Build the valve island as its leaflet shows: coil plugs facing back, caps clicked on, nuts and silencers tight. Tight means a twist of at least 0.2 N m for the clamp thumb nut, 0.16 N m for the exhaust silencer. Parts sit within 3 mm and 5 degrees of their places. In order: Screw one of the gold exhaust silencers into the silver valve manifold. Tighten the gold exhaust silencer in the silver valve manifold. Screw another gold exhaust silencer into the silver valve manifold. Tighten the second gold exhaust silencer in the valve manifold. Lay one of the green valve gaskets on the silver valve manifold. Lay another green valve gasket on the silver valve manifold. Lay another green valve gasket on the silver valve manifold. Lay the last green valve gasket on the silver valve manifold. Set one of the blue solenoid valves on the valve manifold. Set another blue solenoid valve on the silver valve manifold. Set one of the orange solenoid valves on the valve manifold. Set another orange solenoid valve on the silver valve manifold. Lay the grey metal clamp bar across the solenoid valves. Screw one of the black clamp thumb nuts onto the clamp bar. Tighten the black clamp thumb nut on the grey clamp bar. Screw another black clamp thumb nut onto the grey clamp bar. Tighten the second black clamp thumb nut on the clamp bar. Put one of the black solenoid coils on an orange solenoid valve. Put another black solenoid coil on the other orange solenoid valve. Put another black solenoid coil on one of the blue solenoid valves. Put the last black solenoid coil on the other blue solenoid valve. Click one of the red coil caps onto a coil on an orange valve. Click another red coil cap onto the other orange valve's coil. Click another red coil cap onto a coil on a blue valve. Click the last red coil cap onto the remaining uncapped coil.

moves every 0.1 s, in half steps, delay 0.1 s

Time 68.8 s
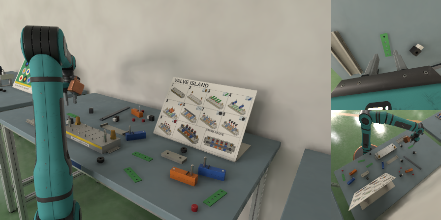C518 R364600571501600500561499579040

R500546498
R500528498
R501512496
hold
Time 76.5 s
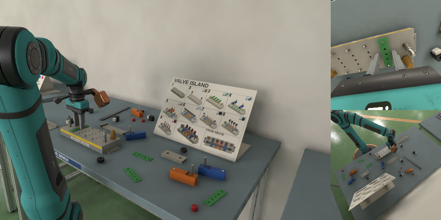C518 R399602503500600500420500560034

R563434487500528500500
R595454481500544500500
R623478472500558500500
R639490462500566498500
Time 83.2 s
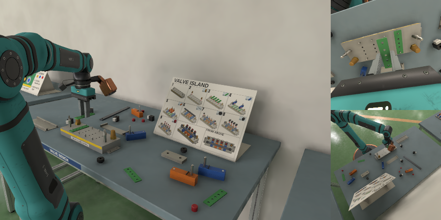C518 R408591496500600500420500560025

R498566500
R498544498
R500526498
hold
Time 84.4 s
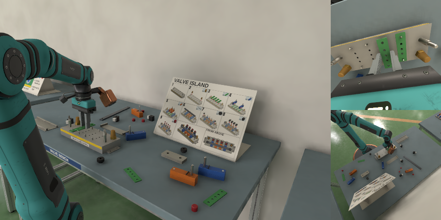C518 R408601496500600500420500560025

R498510498
R500510500
R500510500
R500510500
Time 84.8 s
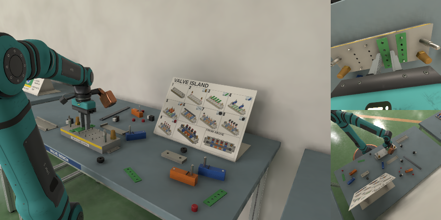C518 R408603496500600500420500560025

R500512498
R498512498
R498512498
R498510498
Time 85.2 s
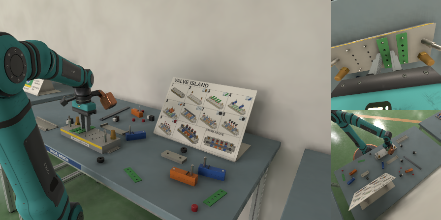C518 R408605496500600500420500560025

R500508498
R500506498
hold
hold
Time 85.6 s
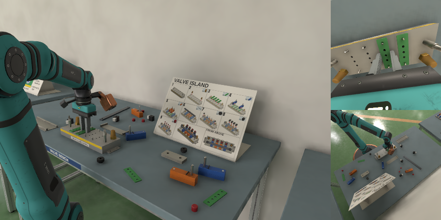C518 R408606496500600500420500560025

R498498500500500500510
R498496500500500500509
R500484500
R503468496502502500500
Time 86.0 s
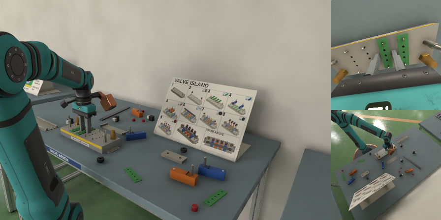C518 R408606496500600500420500560034

R512436492502508500500
R528412483500516500500
R557406468500532500500
R586422451500546500500
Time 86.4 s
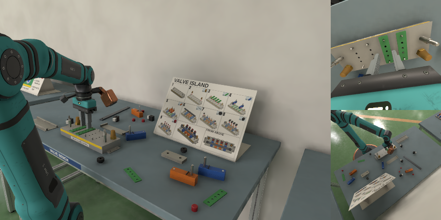C518 R411596495500600500423500564034

R608450434500560500500
R616474424500568500500
R613490417498572498500
R607498414498574498500
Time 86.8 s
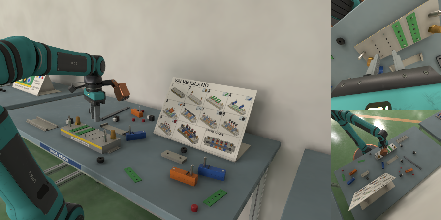C518 R427588485498600501447498585034

R601500413498572498506
R596500410498572498500
R590500409498572498500
R582500407496572497500
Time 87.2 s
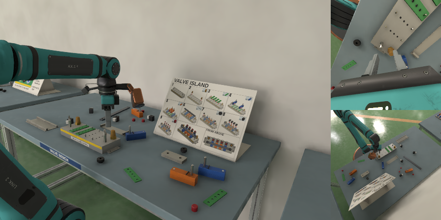C518 R443588471498600501485498599040

R576500406496572497500
R573500403496570497500
R567500402496570497500
R563502400498570498500
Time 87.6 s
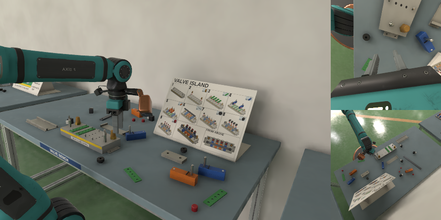C518 R455588456499600501524499597040

R559502399498570498500
R556502396498572500500
R552500396496572499500
R545510400496568499500
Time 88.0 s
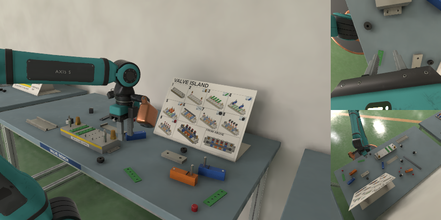C518 R464588440499600502559499581040

R536526413496558499500
R527550432496544499500
R518574457496528499500
R509586475
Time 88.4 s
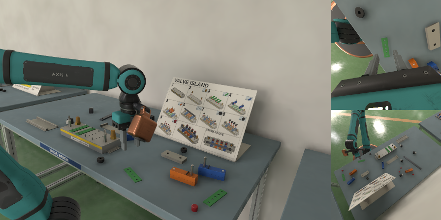C518 R469593427499600501581500559040

R504580489
R501564494
R500542498
hold
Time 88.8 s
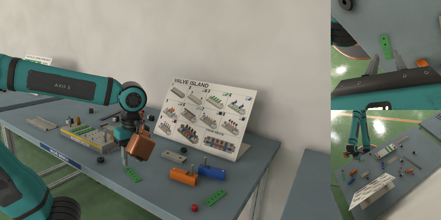C518 R470605425499600500583501555040

hold
R502502498
hold
hold
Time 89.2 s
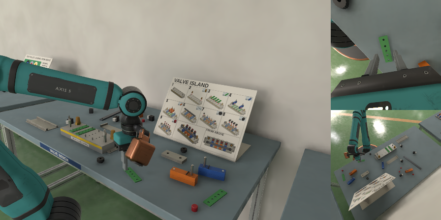C518 R470607425500600500583500555040

hold
R500508500
R500518500
R500532500
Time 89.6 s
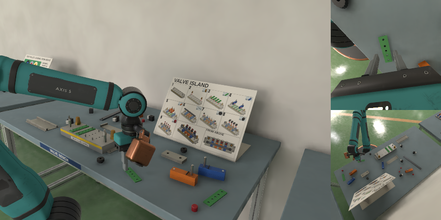C518 R470608425500600500583500555040

R500540500
R500536498
R500526498
hold
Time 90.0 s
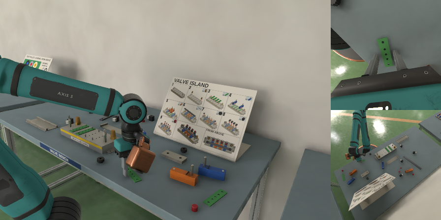C518 R470614425500600500583501555040

hold
hold
R500500500502500500474
hold
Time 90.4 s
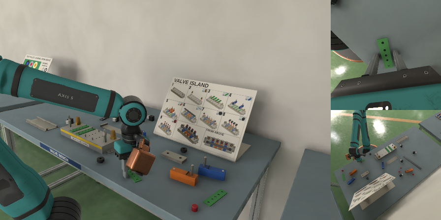C518 R470615425500600500583500555026

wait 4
R500500498500500500500
R500498498
R500486498
R500470500
R499436504500496500500
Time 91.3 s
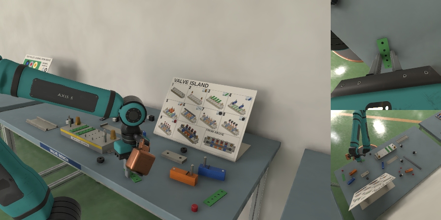C518 R470614425500600500583500555025

R497404514500490500500
R489382541500470500500
R480378567500452500500
R467402590502436500500
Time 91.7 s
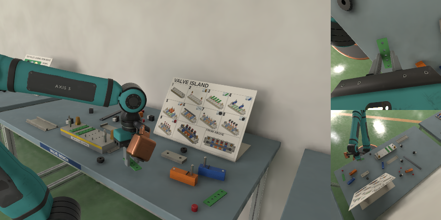C518 R469600429500600500578500562025

R462430599502428500500
R455458604502424502500
R449476602502422502500
R444488604502420502500
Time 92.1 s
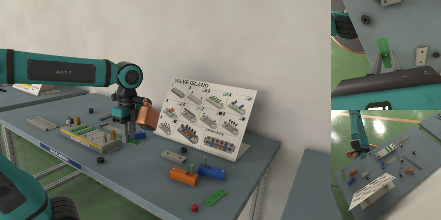C518 R463588444501600499549501587025

R439496603504418503500
R431500599504418503500
R425500598504418503500
R416500594502418502500
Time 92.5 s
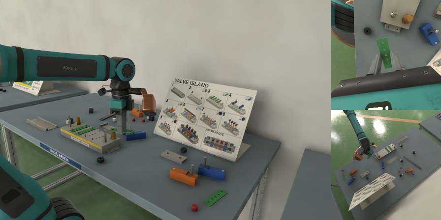C518 R454587460500600499506501600025

R410500591502418502500
R403500586502418502500
R396500581502418502500
R391500576502420502500
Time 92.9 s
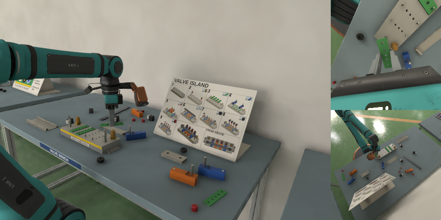C518 R440587475501600499462501592025

R392500568502424502500
R398502559502432502500
R419504544502446502500
R442510528502464502500
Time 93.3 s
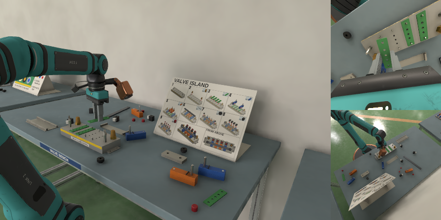C518 R423587486501600499428501569025

R469530515502480502500
R485554505
R494566501
R498566500
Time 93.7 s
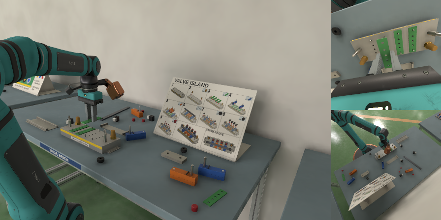C518 R418592489500600500420500560025

R498550500
R498532500
hold
hold
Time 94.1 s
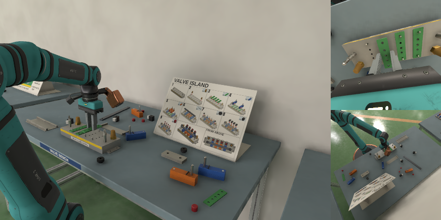C518 R418600489500600500420500560025

R500500498
R500500498
hold
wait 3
R500500500
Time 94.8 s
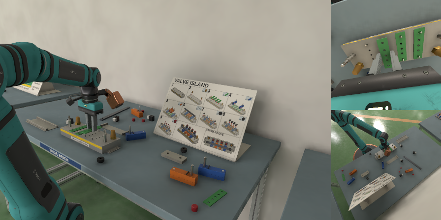C518 R418601489500600500420500560025

R500502500500498500500
R500506500
R498510500
R498512500
R498512498
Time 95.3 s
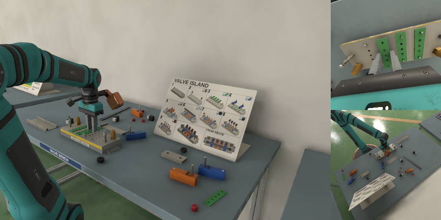C518 R418603489500600500419500559025

R500512498
R500510498
R500512500
R500512500
